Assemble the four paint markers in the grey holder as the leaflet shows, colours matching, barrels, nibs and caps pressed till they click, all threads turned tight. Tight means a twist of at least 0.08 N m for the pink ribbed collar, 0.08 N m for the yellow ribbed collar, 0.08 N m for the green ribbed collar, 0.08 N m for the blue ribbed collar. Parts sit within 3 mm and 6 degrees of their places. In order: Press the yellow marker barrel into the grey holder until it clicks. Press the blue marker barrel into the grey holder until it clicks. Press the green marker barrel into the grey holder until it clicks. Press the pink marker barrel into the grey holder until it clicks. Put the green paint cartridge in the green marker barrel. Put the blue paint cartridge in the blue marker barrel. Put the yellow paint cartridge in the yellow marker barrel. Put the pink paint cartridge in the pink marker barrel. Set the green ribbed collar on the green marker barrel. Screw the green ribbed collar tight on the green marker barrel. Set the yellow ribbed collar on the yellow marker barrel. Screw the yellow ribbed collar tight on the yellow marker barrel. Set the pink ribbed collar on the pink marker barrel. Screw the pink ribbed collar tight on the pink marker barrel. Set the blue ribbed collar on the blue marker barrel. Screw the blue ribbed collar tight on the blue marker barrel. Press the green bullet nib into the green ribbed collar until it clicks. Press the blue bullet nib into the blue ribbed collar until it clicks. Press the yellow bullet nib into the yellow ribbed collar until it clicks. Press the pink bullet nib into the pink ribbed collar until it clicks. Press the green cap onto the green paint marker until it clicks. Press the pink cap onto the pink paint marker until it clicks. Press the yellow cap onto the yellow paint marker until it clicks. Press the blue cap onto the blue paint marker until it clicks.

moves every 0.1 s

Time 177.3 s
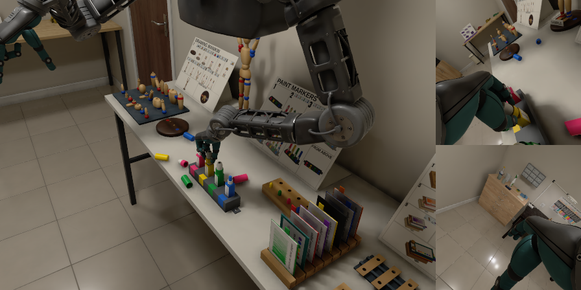C533 R390572434500600500426500433096t515488623i523606624m506606625r490540566e389566531 L494669488499600500551501414017t516471624i524438625m507438625r490458556e569592411

L499501499500548499500e437503468
L500501499500550499500
L500501500500552499500
L499501499500552499500
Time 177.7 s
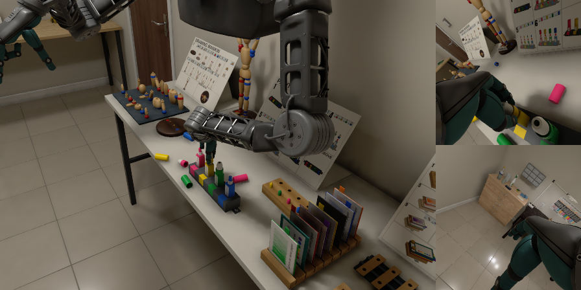C533 R389572434500600500426500433096t515488623i523606624m506606625r490540566e389566531 L494669488498600500479500402017t516471624i524438625m507438625r490458556e543593402

L499501500500551499500
L499501500499551499500
L499501500499552499500
L498501500499550499500
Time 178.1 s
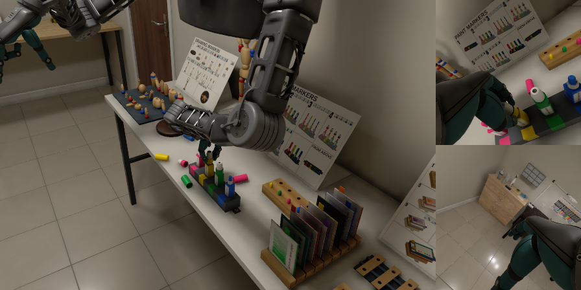C533 R389572434500600500426500433096t515488623i523606624m506606625r490540566e389566531 L494669488499600501417500445017t516471624i524438625m507438625r490458556e518592408

L498501500499545500500
L499501500499538500500
L499501500499529500500
L499500500499520500500
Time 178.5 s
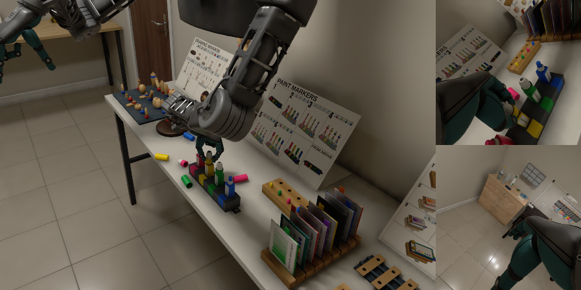C533 R389572434500600500426500433096t515488623i523606624m506606625r490540566e389566531 L494669488500600501400500499017t516471624i524438625m507438625r490458556e505590417

L499500500499510500500
hold
hold
L499500500499503500500t501489497i499505499m499505498
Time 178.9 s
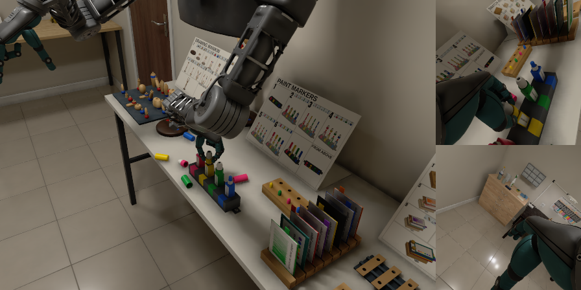C533 R390572434500600499426500433096t515488623i523606624m506606625r490540566e389566531 L494669488500600501400500508017t516471624i524438625m507438625r490458556e503590418

L498499500499504501500t500497500i500501500m500501500e504504504
L499499500500496501500t500502500i500499500m500498500e514508500
L500500500500485500500t500504500i500497500m501497500e518507494
L500499500500473500500t500506500i500493500m500493500r500500501
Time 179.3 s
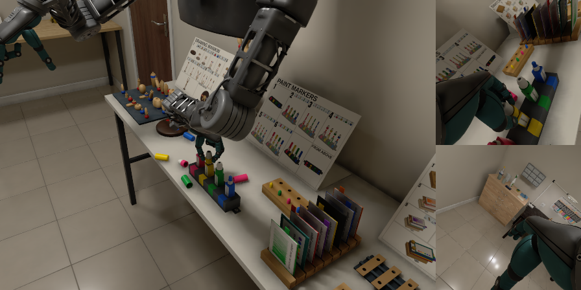C533 R390572434500600499426500433096t515488623i523606624m506606625r490540566e389566531 L494669488500600500400500501022t516473625i524436626m506435626r490458556e507592418

L500499500500464500500t500506500i500491500m500492500r500501505
L501499499500456500500t500503500
L501499499500450501500i499498500m500498500r500501505
L501499499500447501500r500501505
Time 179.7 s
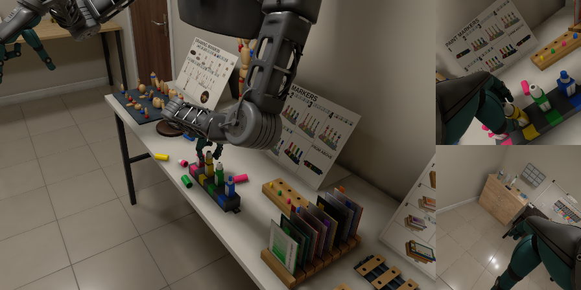C533 R389572434500600499426500433096t515488623i523606624m506606625r490540566e389566531 L493669488499600499420499440035t515478625i524428626m506428626r490459561e523594409

L501500500501447501500r500501505
L500500500501447501500
L501500500501446501500
L501500501500446501500
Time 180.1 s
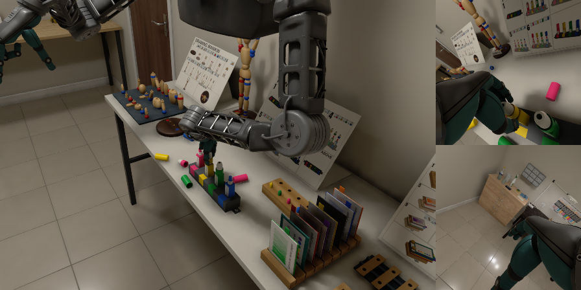C533 R389572434500600499426500433096t515488623i523606624m506606625r490540566e389566531 L493668487499600500489500401034t516478625i523429626m506428626r490460566e548594404

L501500501500447501500
L501499502501450501500
L501499502501452501500e561494545
L500500502499454501500e556492555
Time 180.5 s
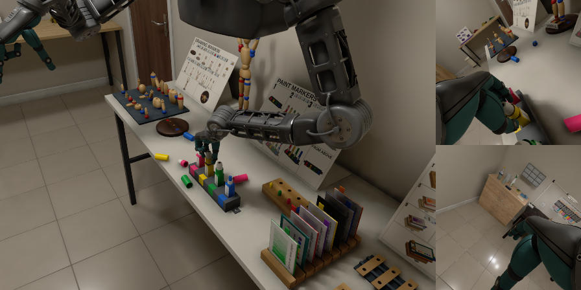C533 R389572434500600499426500433096t515488623i523606624m506606625r490540566e389566531 L493668487500600501561501421034t516478625i523429626m506428626r490460566e575592416

L501501502499455501500t499500500e544490553
L500500501499455501500e534489552
L499499501499455501500e530485568
L499499502499455501500
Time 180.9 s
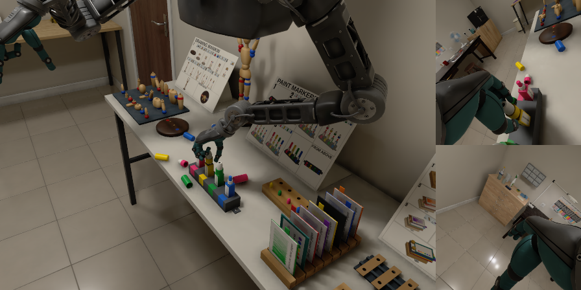C533 R390572434500600499426500433096t515488623i523606624m506606625r490540566e389566531 L493668487499600501597501477034t515478625i523429626m506428626r490460566e591587440

L500500502499453501500e515470600
L501501501499450500500e499467598
L502501502499453499500e487479566
L500499502499459500500e483499526
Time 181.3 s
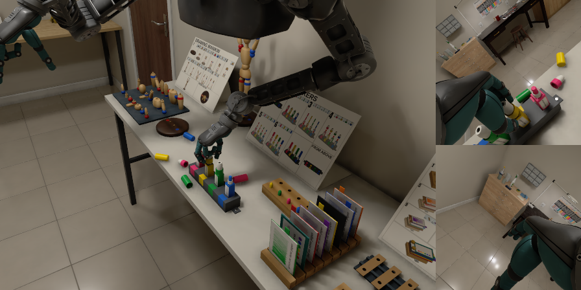C533 R389572435500600500426500433096t515488623i523606624m506606625r490540566e389566531 L494669488500600501589500546034t515478625i523429626m506428626r490460566e593576476

L498498499498467501500e484512503
L498499500499475500500e486514497
L499500501500486500500
hold
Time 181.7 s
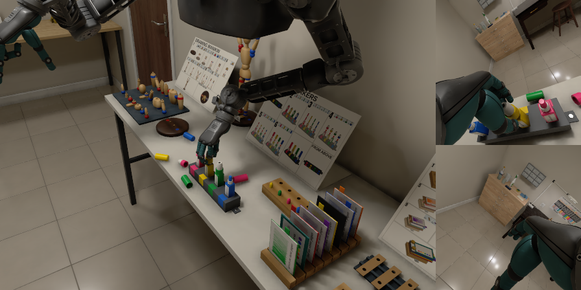C533 R389572434500600500426500433096t515488623i523606624m506606625r490540566e390566531 L493668487499600500566501575034t515478625i523429626m506428626r490460566e587580477

hold
hold
L500501501500507500500t500496500i500504500m500504500e502507484
L500502501500512500500t500494500i500506500m500506500e504512473
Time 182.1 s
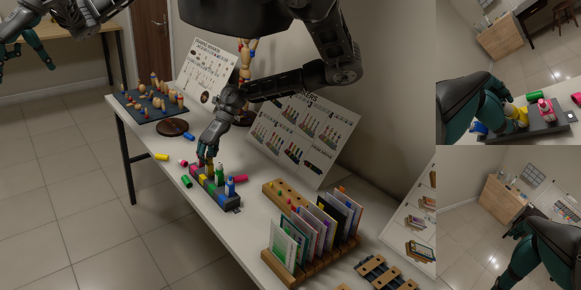C533 R389572435500600500426500433096t515488623i523606624m506606625r490540566e389566531 L493668488499600500566501575034t515478625i523429626m506428626r490460566e588581474

L500502498500509499500i500506500m500506500
Lt500495500i500506500m500506500
Lt500495500i500506500m500506500
L500500500500501500500t501500500i500501500m500503500
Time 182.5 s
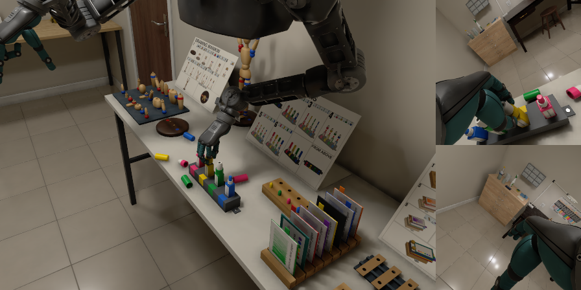C533 R389572434500600499426500433096t515488623i523606624m506606625r490540566e389567531 L493669488500600500574500567021t514472625i524436626m506436626r490460566e588583470

L500500501500508500500t501493498i500504498m500503498r500500499
L501501501500517500500t502486496i499506498m500505497r500500497
L501501499500527500500t501486496e508505466
L500500499500535500500i499507498m499505498r500500497
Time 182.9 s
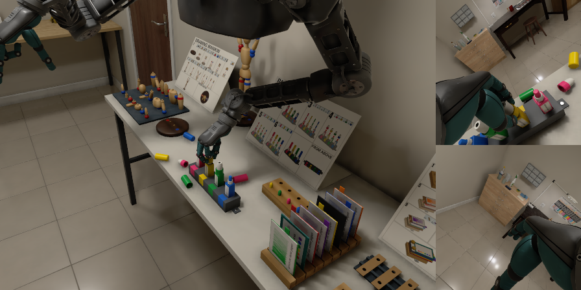C533 R390572435500600500426500433096t515488623i523606624m506606625r490540566e389566531 L493669488500600500588500547019t516471624i524436626m507437625r490460563e591584462

L499500499500542500500t500487496i499508498m499506498r500500497e502510442
L499501499501548500500t500485496i499509498m500507498
L499501499501548500500t500483495i498510497m500507497r500500497
L500500499501546500500m500507497e468510425
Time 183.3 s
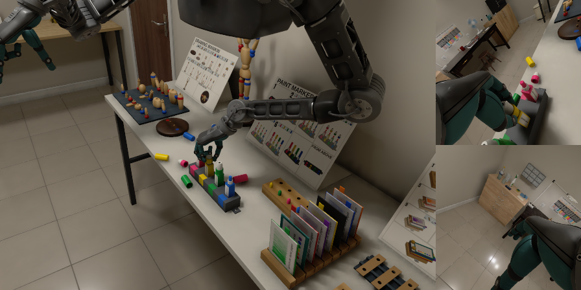C533 R390572434500600499426500433096t515488623i523606624m506606625r490540566e389566531 L493669488499600499598501482018t516470624i524437626m506438625r490460560e587589434

L500501500501545500500r500499497e460508431
L500501498500544499500e461504447
L501501499500544499500e460503460
L500501500501545499500r500499498e451501461
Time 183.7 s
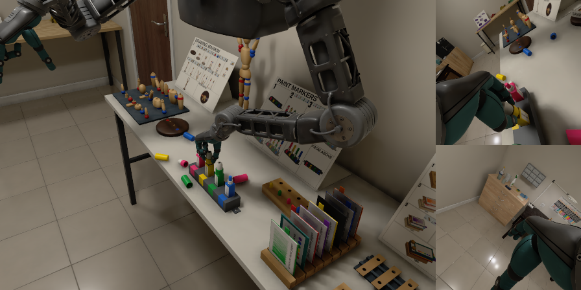C533 R390572435500600500426500433096t515488623i523606624m506606625r490540566e389566531 L494669488499600499566500425018t515470624i524437626m506438625r490459557e571591411

L499501499501546499500
L499501499501548499500
L499501499500550499500
L499501499500551499500e432496493
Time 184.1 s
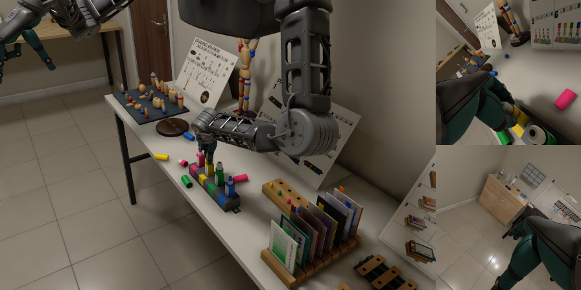C533 R389572434500600500426500433096t515488623i523606624m506606625r490540566e390566531 L494669488498600500500500400018t515470624i524437626m506438625r490458556e543590397

L499501500500551498500
L499501500500552499500
L499501500499552499500
L499501500499551499500
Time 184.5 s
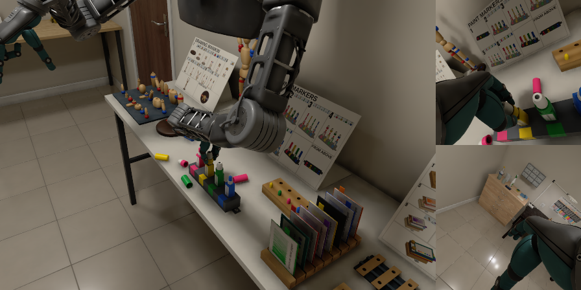C533 R389572434500600500426500433096t515488623i523606624m506606625r490540566e390566531 L494670488499600500430500428018t515470624i524437626m506438625r490458556e517589402

L499500500499550499500
L499500500499546499500t499483495m500506498r500499500
L498501500499539500500e474499528
L498500500500530500500e492506523
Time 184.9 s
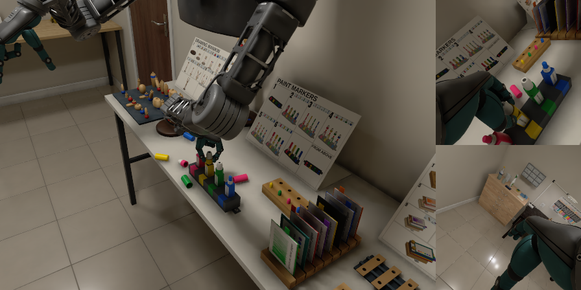C533 R389572434500600500426500433096t515488623i523606624m506606625r490540566e389566531 L494670488500600500401500488018t515470624i524437626m506437625r490457556e501587414

L499500500500521500500e503509517
L499501500499511500500
hold
hold
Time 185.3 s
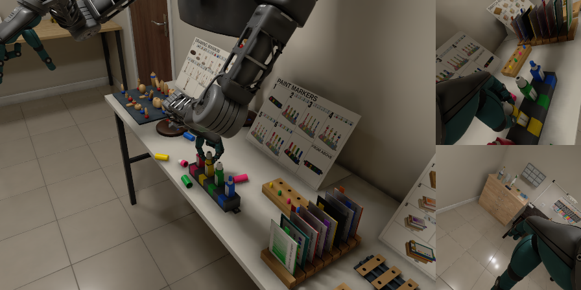C533 R390572434500600499426500433096t515488623i523606624m506606625r490540566e389566531 L494670488500600500400500508018t514470624i524437626m506437625r490457556e502589419

L500500500500503500500t500488497i499507498m500505498e503502503
L499499500500504500500t500497499i500502499m500502499e506505504
L499499500500496501500t500501500i500499500m500499500e512507500
L500499500500485501500t500503500i500497500m500497500e517507493
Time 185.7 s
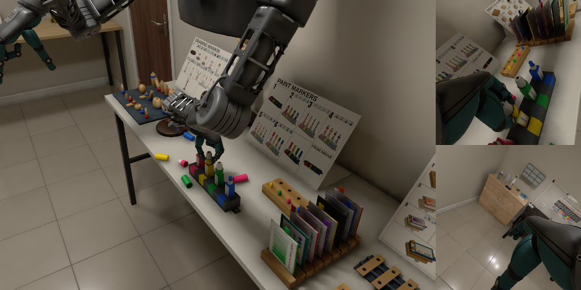C533 R390572435500600500426500433096t515488623i523606624m506606625r490540566e389566531 L493670488500600500400500508020t514471624i524436626m506436625r490457556e505591419

L500499500500473500500t500505500i499494500m500495500
L500498500500464500500t501507500i499492500m500492500r500502505
L501498500500456500500t501505500i500494500m500495500r500503506
L501499499500450501500t501502500i500498500r500502508
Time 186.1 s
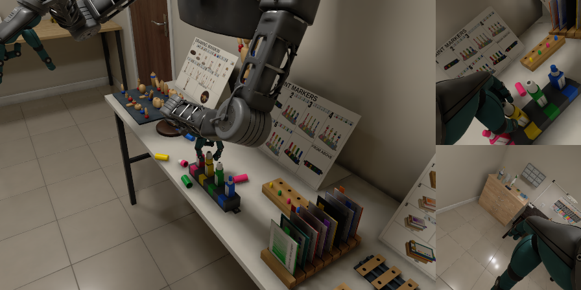C533 R389572434500600499426500433096t515488623i523606624m506606625r490540566e389566531 L493669488500600500410500457034t514478624i523428626m506428626r490459560e517594412

L501500499500447501500
L501500500501446500500i500501500r500500504
L501500501501446500500
L501500500500447501500
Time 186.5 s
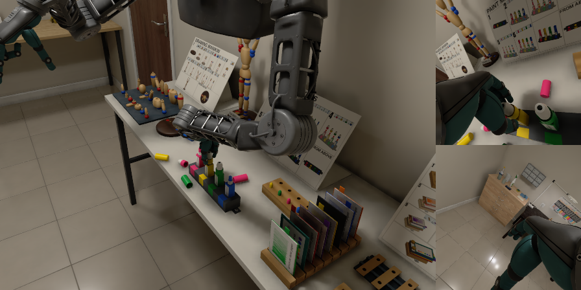C533 R389572434500600499426500433096t515488623i523606624m506606625r490540566e389566531 L493669488500600500469500405034t515478624i523429626m506428625r490460566e541594405

L501500500500447501500
L501500501500447501500
L501500502500450501500
L501500502500454502500e560494543
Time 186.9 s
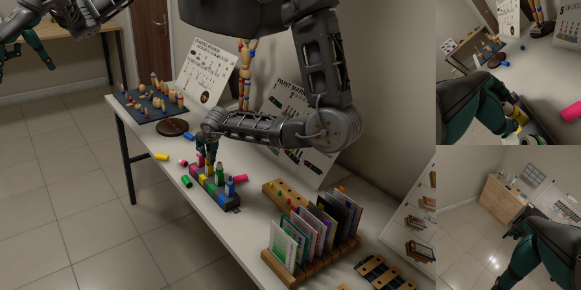C533 R390572434500600499426500433096t515488623i523606624m506606625r490540566e389566531 L494669487500600500545500411034t515478624i523429626m506428625r490460566e567593411

L500500502500455502500e556492553
L501500502499455501500e544491552
L500500501499455501500e534490551
L499499501499455501500e531486566
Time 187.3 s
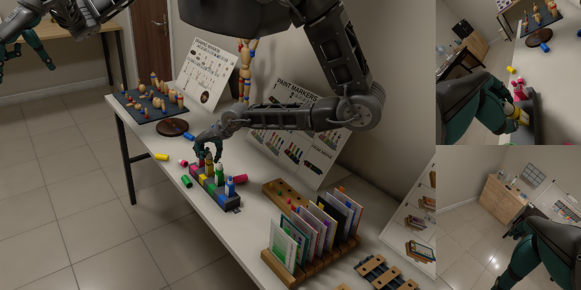C533 R389572434500600499426500433096t515488623i523606624m506606625r490540566e389567531 L493669487500600500591500459034t515478624i523429626m506428625r490460566e587589432

L499499502499455501500
L500500503499453501500e516471599
L501501502499451500500
L502500501499453499500e488478568
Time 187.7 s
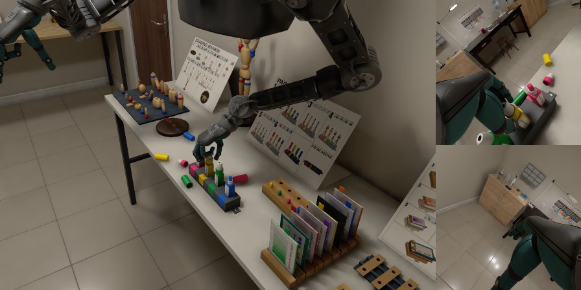C533 R390572434500600499426500433096t515488623i523606624m506606625r490540566e389566531 L493669487499600501596501528034t515478624i523429626m506428625r490460566e594578470

L501500501499457500500e483499527
L498499499498466501500e484512504
L498499501499475500500e486514497
L499499501500485500500
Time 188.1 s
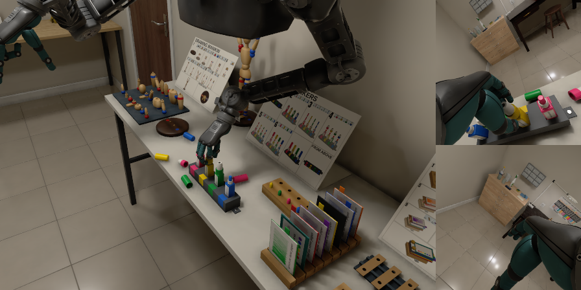C533 R390572435500600500426500433096t515488623i523606624m506606625r490540566e390566531 L493669488499600500569501572034t515478624i523429626m506428625r490460566e588580476

Le496504499
hold
hold
L500502501500507500500t500498500i500503500m500503500e502506487
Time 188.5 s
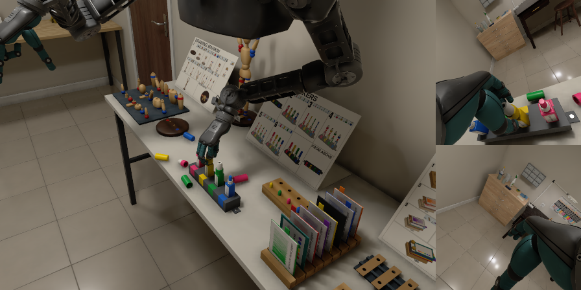C533 R389572434500600499426500433096t515488623i523606624m506606625r490540566e389566531 L493669487499600500565501576034t515478624i523429626m506428625r490460566e587581476

L500503501500512500500t500495500i500506500m500505500e503510475
L500502499500509500500i500506500m500505500
Lt500495500i500506500m500505500
Lt500496500i500506500m500505500
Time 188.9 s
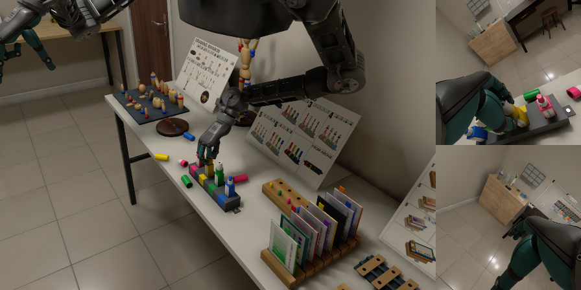C533 R390572434500600499426500433096t515488623i523606624m506606625r490540566e390566531 L493670488499600500574501567023t515473624i523435626m506434626r490460566e588584469

L500500500500501500500t500496500i500506500m500505500
L500500500500508500500t500501500i500501500m500506500
L501500500500517499500t501495499i500504499m500502499
L501501500500527499500t501488497i499506498m500504498r500500498
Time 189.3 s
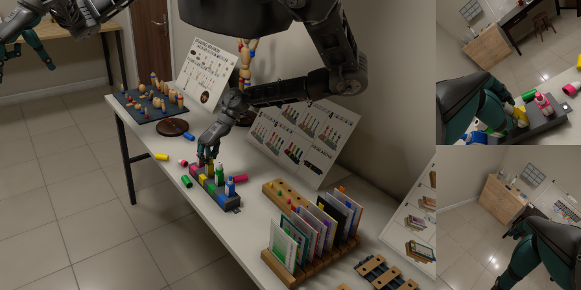C533 R389572434500600499426500433096t515488623i523606624m506606625r490540566e390566531 L493669488500600499582501558020t516473625i524438626m506438626r490460566e589584465

L500501500500535500500t500485496i499507497m500503497r500500497e507507455
L500500500501543500500m500505498
L500500499501548500500t501485495i499508497m500506497r500500497e492512429
L499500499501548500500t501484495i498509497m500507497r500500497
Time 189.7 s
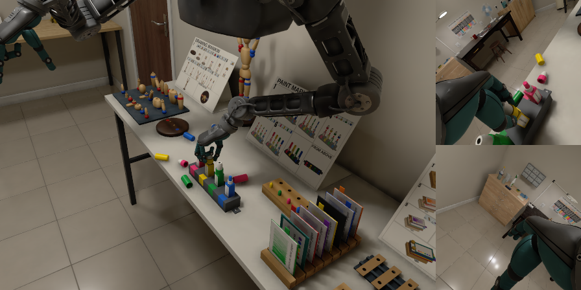C533 R390572434500600500426500433096t515488623i523606624m506606625r490540566e390566531 L494670488500600500600500499018t515471624i524438625m506437625r490460563e589588441

L499500499500546500500t501483495
L500500500501544500500r500500497
L500501499501544499500e460504446
L500501499501545499500e460503460
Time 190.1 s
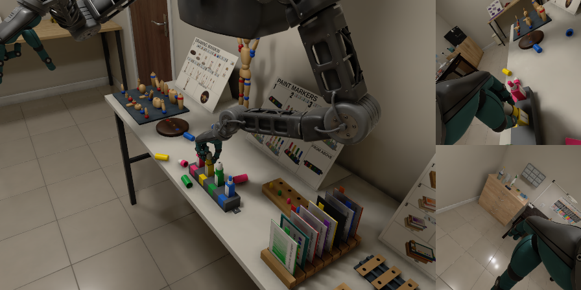C533 R389572434500600499426499433096t515488623i523606624m506606625r490540566e389566531 L494670488499600499577500436018t515471624i524438625m506437625r490460559e574591414

L500500500501545499500r500499498
L499500499501545499500
L498500499500547499500e430496468
L499500500500550499500r500499499
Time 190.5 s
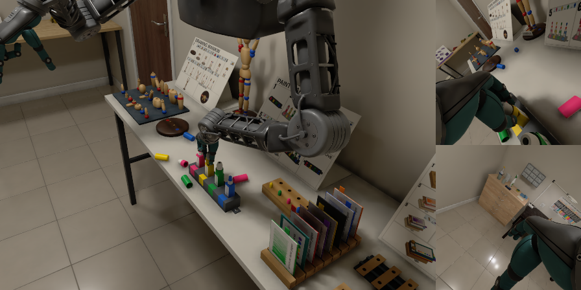C533 R390572434500600500426500433096t515488623i523606624m506606625r490540566e389567531 L494670488499600499519500402018t515470624i524438625m506437625r490459557e550591399

L499501500500552499500
L498500499500552499500
L498500500500551498500
L498500500500551499500
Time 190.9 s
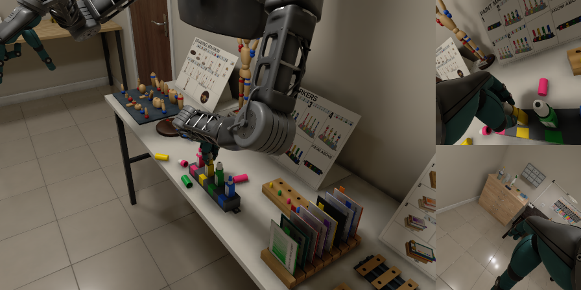C533 R390572434500600500426500433096t515488623i523606624m506606625r490540566e389567531 L494670488499600500445500416018t515470624i524438625m506437625r490458556e521588399

L498500500500552499500
L499500500499551499500
L498500501499546500500e468499533
L498500501499539500500e482503530
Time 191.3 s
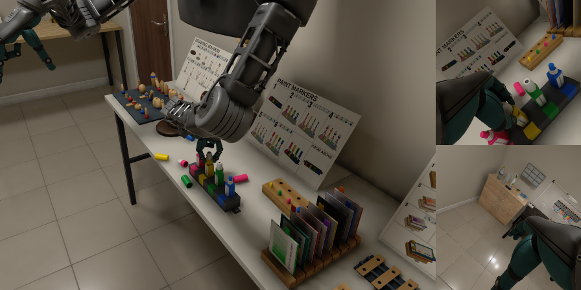C533 R389572434500600500426500433096t515488623i523606624m506606625r490540566e389566531 L494670488499600501403500475018t515470624i524438625m506437625r490458556e503587411

L499500501499530500500e491505524
L499500500499521500500e498506517
L499500500499511500500
hold
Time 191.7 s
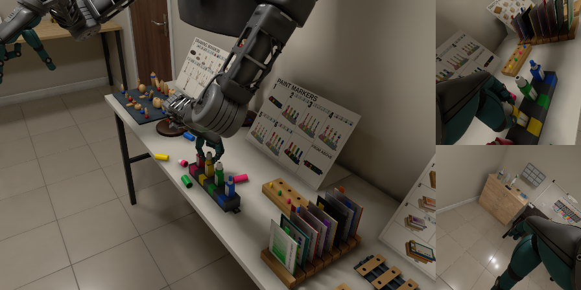C533 R390572435500600500426500433096t515488623i523606624m506606625r490540566e389566531 L494671488500600501400500508018t515470624i524438625m506437625r490458556e501589419

hold
L499499500500503500500t501489497i499507498m500505498r500499500e502502503
L499499501500504500500t500497499i500502499m500502499r500499500e505505504
L499499501500496500500t500501500i500499500m500499500r500501500e512507500
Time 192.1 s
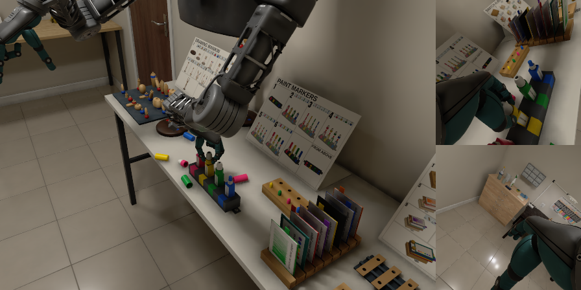C533 R390572434500600499426500433096t515488623i523606624m506606625r490540566e389567531 L494670488500600500401500512018t515470624i524438626m506437625r490457556e502590420

L499498500500485501500t500503500i500497500m500497500r500501500e517506493
L500498500500473501500t500505500i499494500m500495500
L500499500500464500500t500507500i499492500m500493500r500501505
L501499500500456500500t500505500i499493499m500495500r500502506
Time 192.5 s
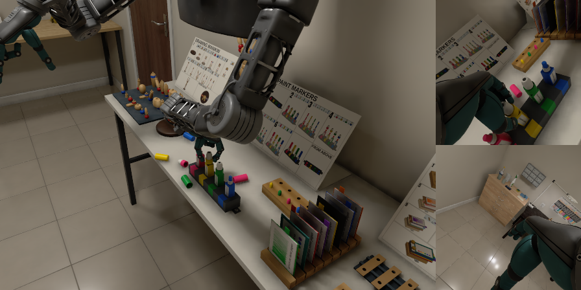C533 R389572434500600499426500433096t515488623i523606624m506606625r490540566e390566531 L493670488499600500403499475030t515476624i523431626m506431625r490458557e512592414

L501499500500450500500t500502500i500497500m500498500r500502506
L501499499500447500500i501500500r500500505
L501500499500446501500
L501500500500446501500i500501500
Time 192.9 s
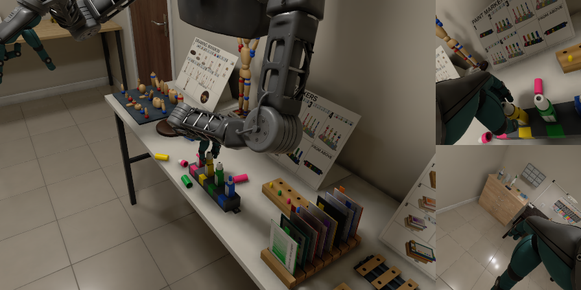C533 R389572434500600499426500433096t515488623i523606624m506606625r490540566e390566531 L493669488500600499450499413034t515478624i524428625m506429625r490460565e534594405

L501500500501447501500r500500501
L501500501501447501500
L501500501500447501500
L501500502500450501500
